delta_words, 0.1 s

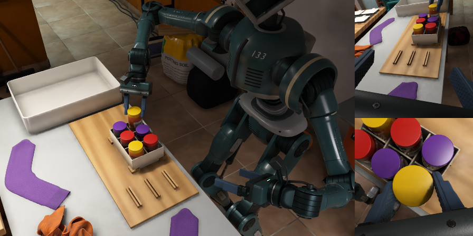R -162 859 1034, -10 90 -43, -97 0 22, 53. L 148 757 632, -74 29 60, 66 41 63, 110. Base. Camera 993, 0 65 76, 100 0 0

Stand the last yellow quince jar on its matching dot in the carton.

R down 26 close 11 L right 0 B500500500
